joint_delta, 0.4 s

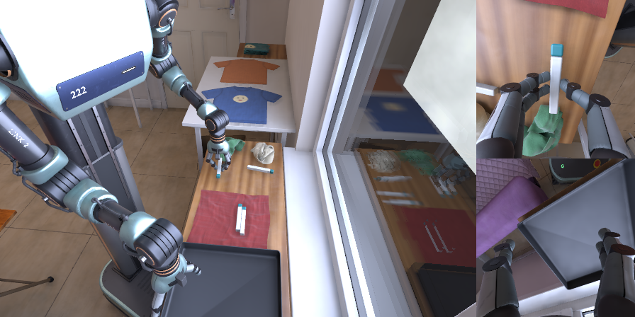R joints -1 -11 99 -11 -98 -92, 411 -180 142, 0 0 -100, 0 100 0, 126, tips 0 -75 146, 12 74 147, -12 74 147. L joints -40 25 107 21 -65 37, 179 345 46, 0 0 -100, -87 -50 0, 12, tips 0 14 145, 12 -15 147, -12 -15 147. Torso joints 851. Base. Camera 687 -346 846, -38 64 -66, 85 52 1

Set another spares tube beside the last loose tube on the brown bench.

L545519492523466640488t500491496i500507498m500507498 B500500500
